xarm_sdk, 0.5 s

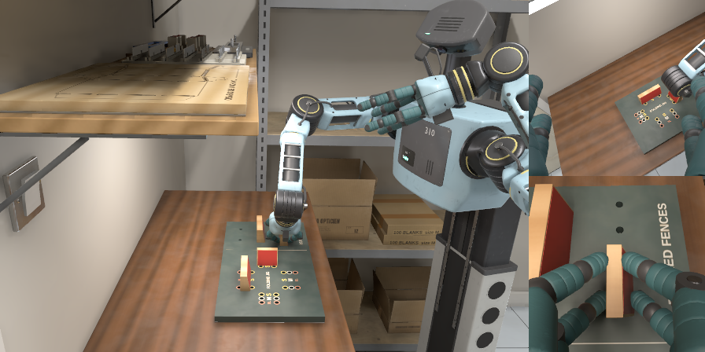R 426 -146 46, -17 -67 -72, -97 24 0, 8, tips 19 -13 130, 19 11 130, -19 18 130, -19 -13 130. L 377 213 458, 75 -47 -45, -62 -74 -26, 112, tips 19 66 131, 19 -66 131, -19 -66 131, -19 66 131. Base. Camera 782 921 635, -25 -90 -35, -96 26 2
right.set_servo_cartesian([425.8, -146.0, 45.7, -179.8, -44.0, -104.3])
right.set_gripper_position(58)
right.move_thumb(18.7, -13.1, 130.2)
right.move_index(18.6, 10.6, 130.3)
right.move_middle(-18.6, 18.1, 130.4)
right.move_ring(-18.6, -13.5, 130.3)
left.set_servo_cartesian([376.8, 212.8, 458.4, -150.0, -58.4, -66.3])
left.set_gripper_position(850)
left.move_thumb(18.6, 66.1, 131.0)
left.move_index(18.6, -66.1, 131.0)
left.move_middle(-18.6, -66.1, 131.0)
left.move_ring(-18.6, 66.1, 131.0)
base.move(0.0, 0.0, 0.0)

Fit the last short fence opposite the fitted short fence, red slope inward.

right.set_servo_cartesian([425.8, -146.8, 67.0, -179.8, -44.0, -104.3])
right.set_gripper_position(0)
right.move_thumb(18.7, 1.9, 123.4)
right.move_index(18.6, -12.0, 118.5)
right.move_middle(-18.6, -5.8, 119.4)
right.move_ring(-18.6, 10.8, 118.5)
left.set_servo_cartesian([377.0, 212.7, 458.4, -149.9, -58.4, -66.3])
